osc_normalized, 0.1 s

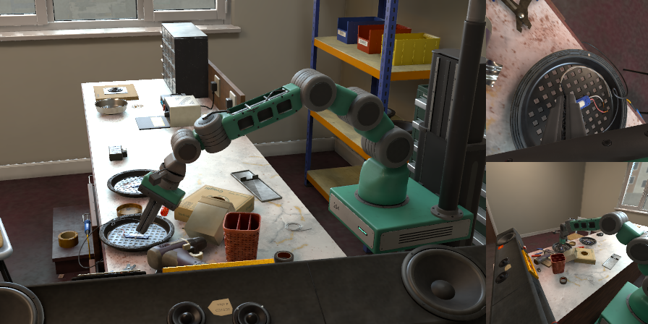R 779 -20 45, 45 -11 -89, 74 -50 44, 2. Camera 1007 1463 830, -30 -88 -37, -95 32 1

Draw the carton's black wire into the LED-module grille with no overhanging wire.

[0.000, 0.000, 0.000, 0.000, 0.000, 0.000, 0.92]
